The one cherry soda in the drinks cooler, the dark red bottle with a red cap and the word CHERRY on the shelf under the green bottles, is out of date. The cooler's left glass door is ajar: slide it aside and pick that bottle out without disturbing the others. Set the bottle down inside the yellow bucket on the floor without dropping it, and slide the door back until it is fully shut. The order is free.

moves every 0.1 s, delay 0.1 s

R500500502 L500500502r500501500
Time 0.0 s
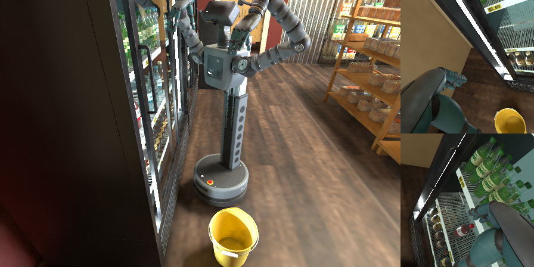C533 R484530527500600500425500434096t515488623i521606624m504606625r487607622l472604602e474517594 L544545485500600500575500566096t515512623i521394624m504394625r487393622l472396602e612542502

R501502497499501500500t500501500i500499500r500496500l500497501 L501500501499501500500t500494501i500506501m500506500r500506500l500504502
R503505489496502499500t500511503i500494502m500497501 L503500498496504501500t500489501i500511501m500512500r500512500l500509504
R505510479493504498500t500502501i500498501m500497500r500498500l500499501 L505501495493507502500t500488501i500512501m500512500r500512500
R507515470491506497500t500501501i500499501m500497500r500499500l501498501 L506502492491510503500t500487500i500512500m500512500r500512500
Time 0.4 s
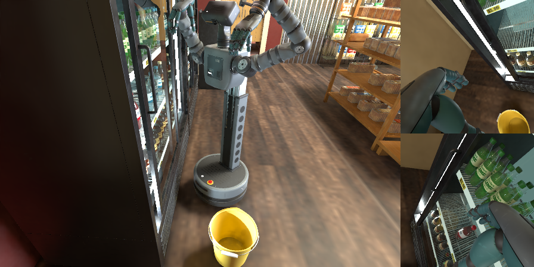C533 R486532521501600495422498437094t515494625i521602625m504604626r488603622l472602603e474517591 L545546483498600495579505561082t515502624i521405626m504404625r487404622l472403606e613545501

R509520464489507497500 L506502490490512504500t500488500i500511500m500512500r500512500l501506503
R509523461488508497500t500499500l500500501 L505503490489512504500t500488500i500511500m500512500r500512500l501510503
R509525462487508497500l500500501e503505482 L503503490488513504500t500487500i500511500m500512500r500512500l501515502
R508527464487507497500l500501500e503505483 L502503490487513504500t500499500i500501500m500500499r500505500l500510501
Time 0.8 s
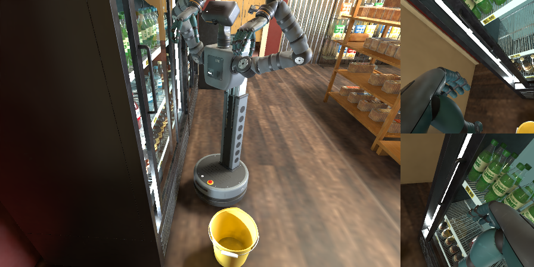C533 R490542503504597477415492447096t515491624i521602625m504603626r488602622l472601604e475519583 L547547477490597479588519543053t515487624i521419626m504419625r488419622l473415609e614556494

R508530466487506497500l500501500e502507482 L501503490488513504500t500490499i500505499m500502499r500504500l500507500
R508532466487506497500e503508480 L499504490488513504500t499500500i500503500m500503500r500502500l500502500
R508535468487506497500e503510478 L497504489488513505500t500497500i500505500m500504501r500504500l500504500
R508537470487506497500e499517473 L495504489488513505500t500499500i500503500m500504500l500502500
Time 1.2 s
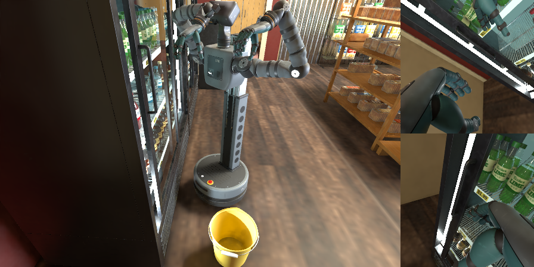C533 R493557487506591459410486458096t515491624i521602625m504603626r488602622l472602604e476523574 L546549471477591465593531520045t515483624i521424625m504422625r488423622l473422609e610569486

R508539471487506497500e495524469 L493504490488513504500t501493500i500503500m500501500
R507541473486505498500e493532466 L492504490488513504500t502480496i500510498m500505499
R507544475487504498500e492539465 L490504489488513505500t500496500i500503500m500501500
R507546477487504498500e493546465 L488504489488512505500t499506500i500498500m500501500
